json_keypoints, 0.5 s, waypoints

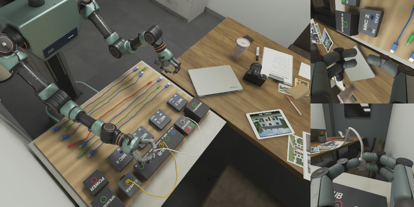R 853 -208 172, 99 11 9, 10 -99 10, 6, tips 0 -12 129, 12 9 129, -12 12 130. L 688 236 175, 63 0 -78, -78 1 -63, 18, tips 0 18 129, 12 -17 130, -12 -17 130. Base. Camera 942 -467 1006, -23 48 -84, 84 54 8
{"right": {"points": [734.5, -221.2, 160.8, 852.0, -195.5, 170.5, 854.6, -221.2, 173.3], "thumb": [0.0, -12.4, 128.6], "index": [11.5, 9.4, 128.9], "middle": [-11.5, 12.0, 130.2]}, "left": {"points": [612.9, 236.4, 269.0, 673.0, 236.6, 163.4, 702.9, 236.3, 187.3], "thumb": [0.0, 18.0, 129.3], "index": [11.5, -17.4, 130.3], "middle": [-11.5, -17.3, 130.4]}, "base": [0.0, 0.0, 0.000]}

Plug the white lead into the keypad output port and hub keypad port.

{"right": {"points": [718.7, -185.4, 126.3, 838.6, -194.1, 133.5, 835.5, -213.9, 133.8], "thumb": [0.0, -2.4, 122.0], "index": [11.5, 1.9, 124.5], "middle": [-11.5, 2.2, 124.8]}, "left": {"points": [612.9, 237.0, 268.8, 673.0, 237.1, 163.2, 702.8, 236.8, 187.1], "index": [11.5, -18.1, 130.5], "middle": [-11.5, -16.9, 130.4]}, "base": [0.1, 0.2, 0.000]}
